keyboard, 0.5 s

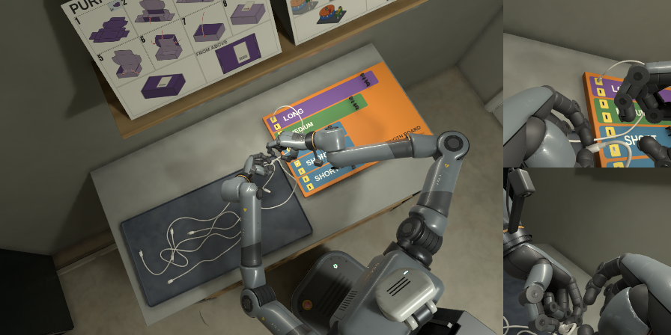R 18 1343 445, -46 86 -25, -83 -30 47, 11, tips 17 27 108, 26 65 109, 6 44 75, -13 40 67. L -3 1391 427, 83 53 17, 42 -38 -83, 0, tips 17 -36 106, 25 -55 110, 6 -45 64, -14 -43 57. Base. Camera 1508, -5 96 29, 100 5 0

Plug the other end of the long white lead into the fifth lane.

R> d1 s4 k14 e22 l5 L> thumb 0 2 2
